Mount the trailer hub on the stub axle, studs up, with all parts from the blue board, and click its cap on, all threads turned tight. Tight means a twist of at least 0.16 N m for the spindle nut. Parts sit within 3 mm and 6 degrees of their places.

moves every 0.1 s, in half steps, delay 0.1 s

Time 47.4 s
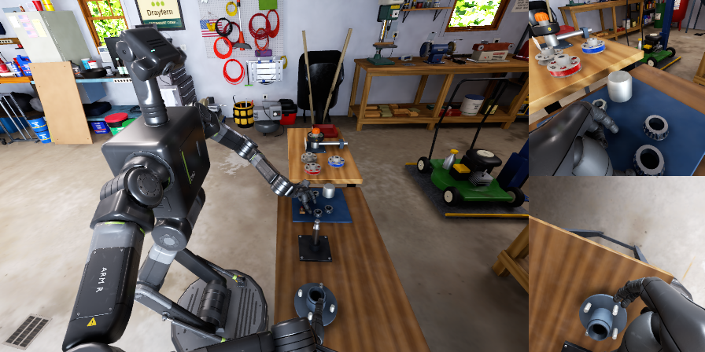C535 R527657321536541584492591459072t515503625i524590625m506590625r490540566l478539560e435603277 L547688459546586478457500410036t515488625i515418625m506457574r490460566l479461560e470636510

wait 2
L500498500
L500490500
L501472488t498501500
L504456475498500496500t499501500
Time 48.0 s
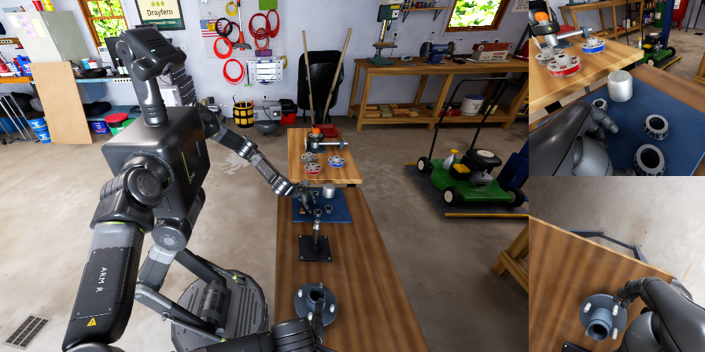C535 R527657321536541584492591459072t515503625i524590625m506590625r490540566l478539560e435603277 L547688459546586478457500410036t515488625i515418625m506457574r490460566l479461560e470636510

L506452457497500495500e523500477
L508458445496500492500t501500500e526504467
L508474448496500492500
L505488461498500493500
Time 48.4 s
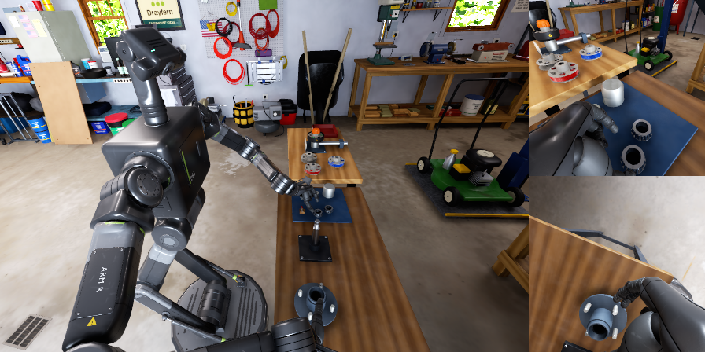C535 R527657321536541584492591459072t515503625i524590625m506590625r490540566l478539560e435603277 L548680451549584477457500410037t515489625i515418625m506457574r490460566l479461560e474636506

L502496478
L501498493498500499500
hold
hold
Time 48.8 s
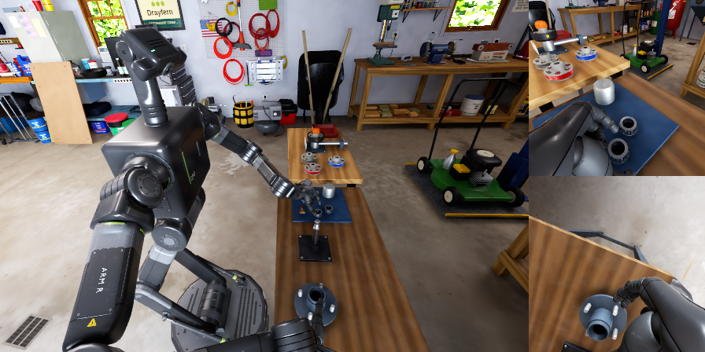C535 R527657321536541584492591459072t515503625i524590625m506590625r490540566l478539560e435603277 L549678445551582476457500410037t515489625i515418625m506457574r490460566l479461560e475638502

hold
L501506506
L503514512
L505526519
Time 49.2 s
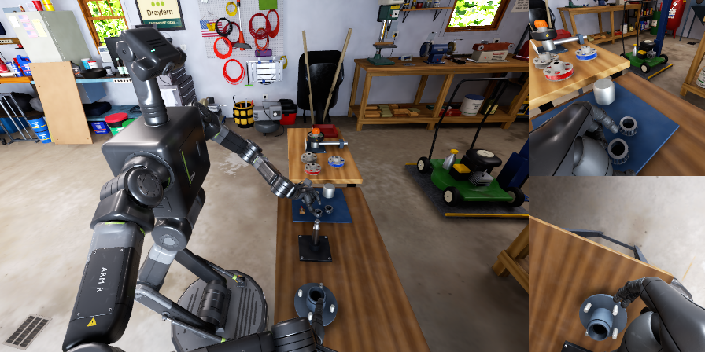C535 R527657321536541584493591459072t515503625i524590625m506590625r490540566l478539560e435603277 L549679445551582475457500410037t515489625i515418625m506457574r490460566l479461560e475638502

L505534522
L506538518
L504536514
L502528507e498502499
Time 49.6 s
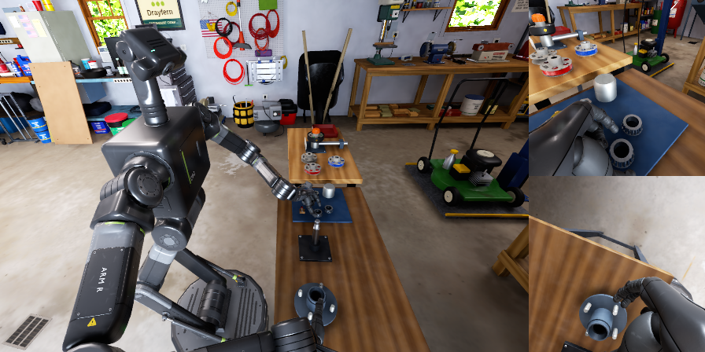C535 R527657321536541584492591459072t515503625i524590625m506590625r490540566l478539560e435603277 L551685449551582475457500410037t515489625i515418625m506457574r490460566l479461560e473638504

L500516503
L499504502
Lt499500500
L499504502
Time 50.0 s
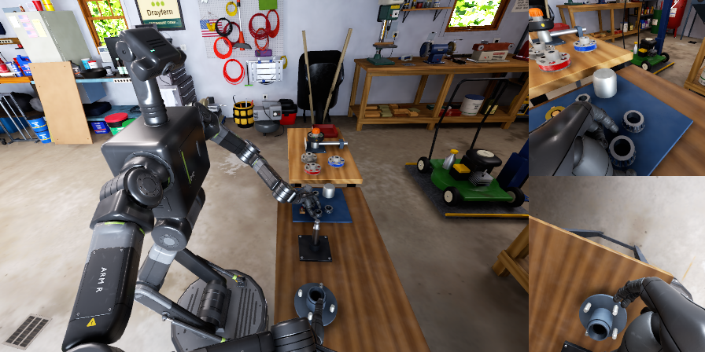C535 R527657321536541584493591459072t515503625i524590625m506590625r490540566l478539560e435603277 L551689449551582475457500410037t516489625i516417625m506457574r490460566l479461560e473639503

Li499500500
hold
Lt498496500i499505500
hold
Lt499496500i500505500
Lt499496500i500505500
Lt499496500i500505500
Li500505500
Lt499496500i500505500
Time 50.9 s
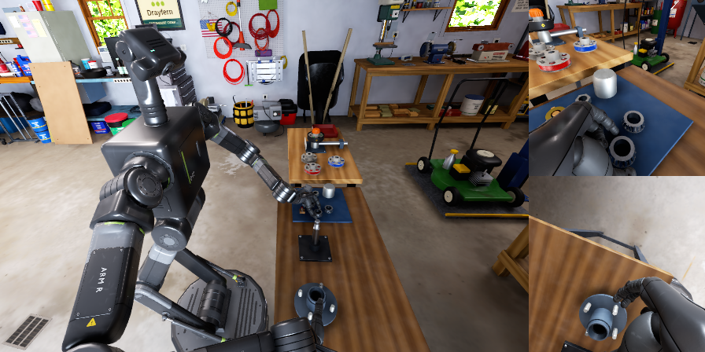C535 R527657321536541584493591459072t515503625i524590625m506590625r490540566l478539560e435603277 L551689450551582475457500410032t516486625i515422625m506457574r490460566l479461560e473639503

Lt499495500i500505500
Li500505500
Lt499495500i500505500
Lt498495500i499506500
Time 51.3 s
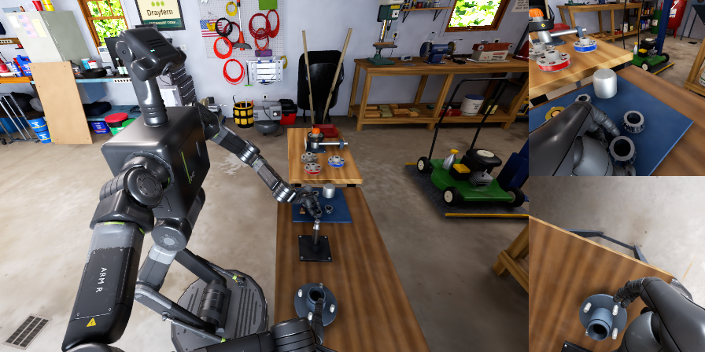C535 R527657321536541584493591459072t515503625i524590625m506590625r490540566l478539560e435603277 L551689450551582475457500410027t517483625i516426626m506457574r490460566l479461560e473639503

Lt498494500i499506500
Lt499497499i500507499
Lt499494498
Lt500485497i502515496m500500497r500500498l500500498
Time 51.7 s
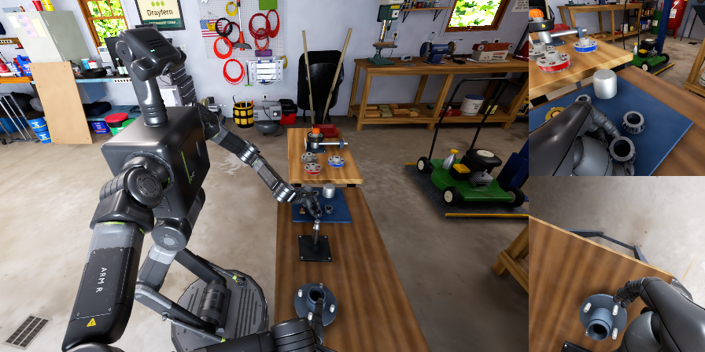C535 R527657321536541584493591459072t515503625i524590625m506590625r490540566l478539560e435603277 L551688450552582476457500410023t516480625i515428626m506457574r490460566l479461560e473639503

Lt501477494i503522493r500500497
Lt501475494i503524493m500500497l501500497
Li503523493m500500497r500500497
L499500502m500500497r500500497l501499497
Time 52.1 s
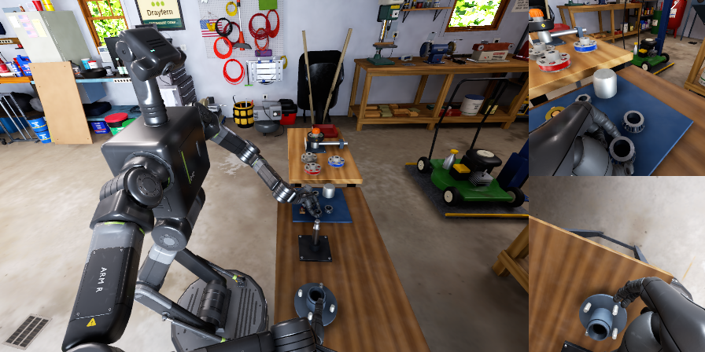C535 R527657321536541584493591459072t515503625i524590625m506590625r490540566l478539560e435603277 L551689450551582475457500410020t516479624i516431625m507457571r490460563l479461557e473639503

L499496502m500500497
L498480499500502500500m500500497r500500497l500500498
L498454496500504500500t500483496i501517495m500500497l500500498
L497426488500508500500t501489498i500511498m500500497r499500497l500500498e514480514
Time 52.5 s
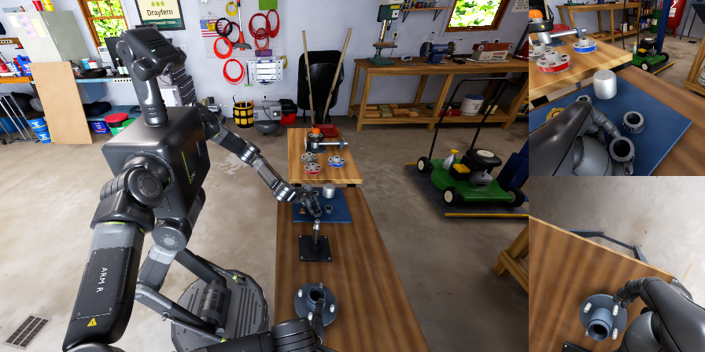C535 R527657321536541584492591459072t515503625i524590625m506590625r490540566l478539560e435603277 L551686449551582475456500410020t515478624i516430625m507457567r491460560l479460554e473638504

L493404477500514500500i501512497m500500497l500499498e522472515
L489394459500520500500t502485497i503515497m500499498r500499498e529472508
L486396443500526500500t502483496i503517495l500499499e532474498
L481406427500530500500t502481495i503519494m500499499r500499499l500499499e535480484
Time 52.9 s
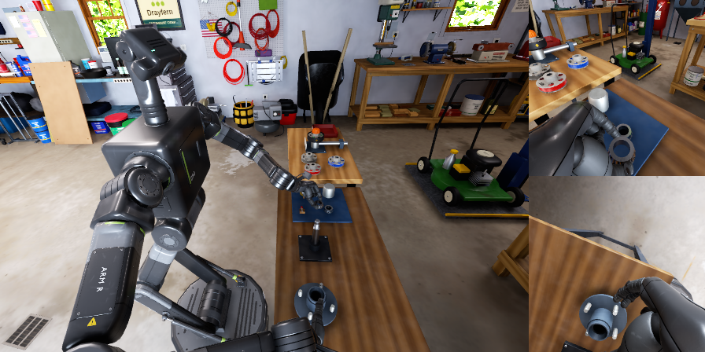C535 R527657321536541584492591459072t515503625i524590625m506590625r490540566l478539560e435603277 L549668443548583470447500415021t516479625i515430626m507456563r490459557l479459552e477634506

L479414414500534500500t501478495i502521494r499499499e537482473
L476428402500540500500t501476493i503523493r499499499e539486464
L476442395498542499500r500498499e538488459
L477462397497542500500e533490458
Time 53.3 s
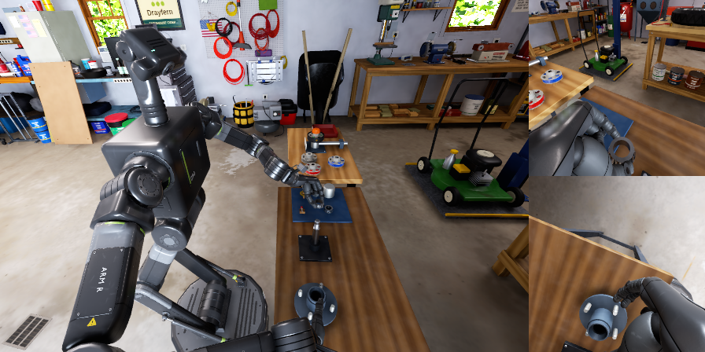C535 R527657321536541584492591459072t515503625i524590625m506590625r490540566l478539560e435603277 L545652424539583459427500431020t516479624i514431625m507455563r490458556l478458551e484630501

L478476406499540502500t501477494
L483490428500534500500
L487500452498524499500
L493502477498514499500
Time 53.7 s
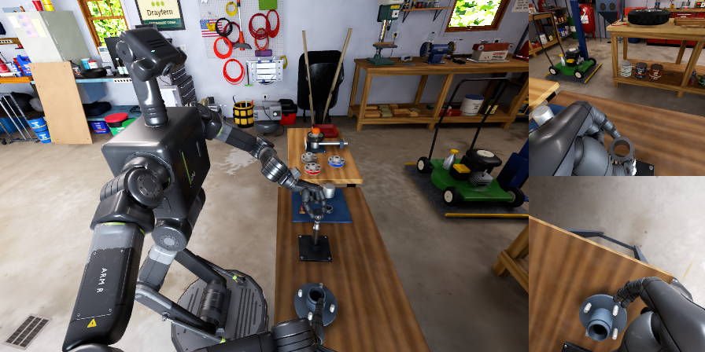C535 R527657321536541584492591459072t515503625i524590625m506590625r490540566l478539560e435603277 L541648406527583451412500452020t516478624i515431625m507455563r490457556l478458551e490629493

L496502492
L499498502500502500500
L499498502
hold
hold
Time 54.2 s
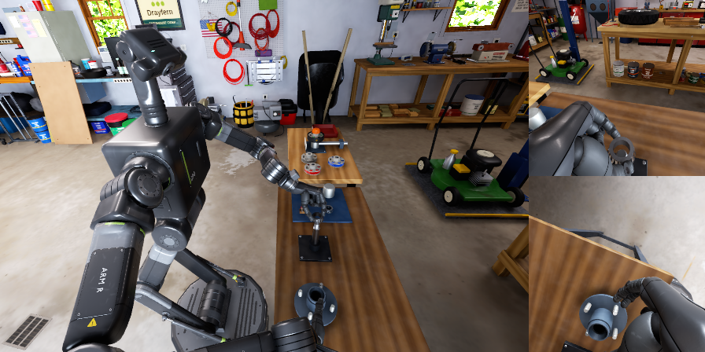C535 R527657321536541584492591459072t515503625i524590625m506590625r490540566l478539560e435603277 L540649404525582449410500456020t516478624i515431625m507455563r490457556l478458551e490629492

hold
L499502504
L500506503
L500516503
L500526503
L499542502e489510504
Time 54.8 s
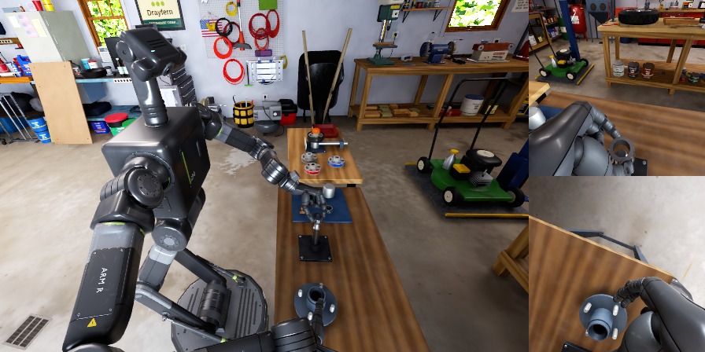C535 R527657321536541584492591459072t515503625i524590625m506590625r490540566l478539560e435603277 L541650404525582449410500455020t516478624i515431625m507455563r490457556l478458551e489630492

L499552502e486512504
L500558503e482516504
L499562504e480520502
L498564503e482520501
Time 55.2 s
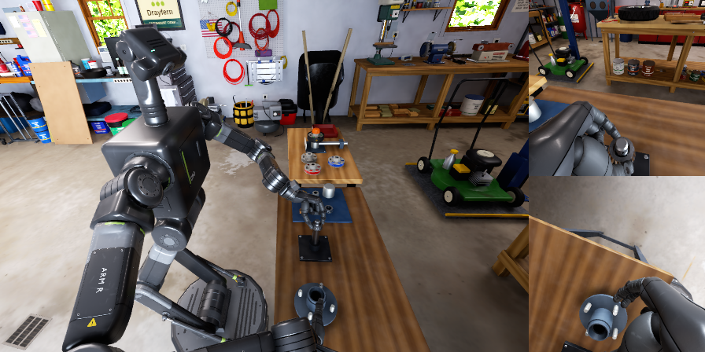C535 R527657321536541584492591459072t515503625i524590625m506590625r490540566l478539560e435603277 L541659404525582449410500456020t516478624i515431625m507455563r490457556l478458551e487632493

L499562502
L499558502
L499552502
L499542502
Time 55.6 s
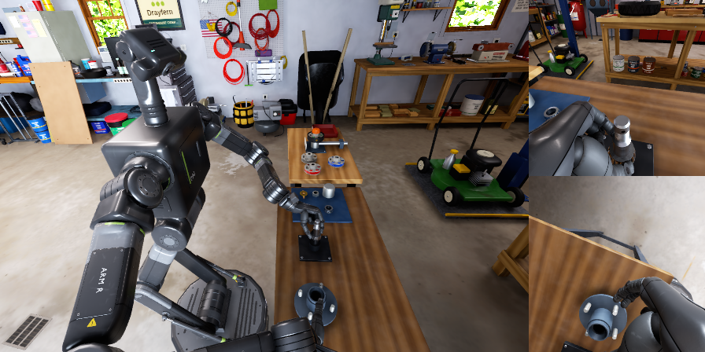C535 R527657321536541584492591459072t515503625i524590625m506590625r490540566l478539560e435603277 L540673404525582449410500456021t517479624i515431625m507455563r490457556l478458551e483636493

L499530502
L500518503
L500508503
hold
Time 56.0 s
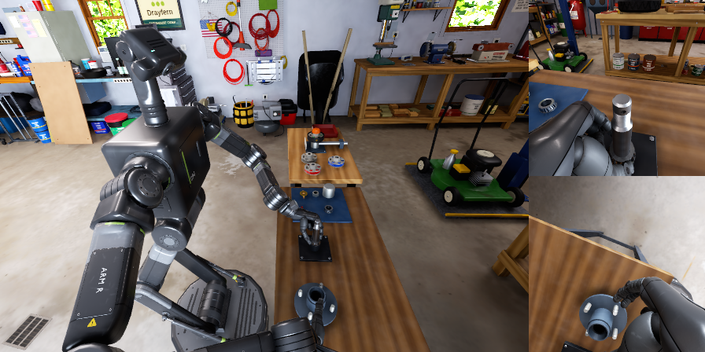C535 R527657321536541584492591459072t515503625i524590625m506590625r490540566l478539560e435603277 L541680404525582449410500456021t516479624i515431625m507455563r490457556l478458551e480639492

L499502502
Lt500476494
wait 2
R505518509 Lt500488497i502512497
R510540516 Lt501500500i500500501
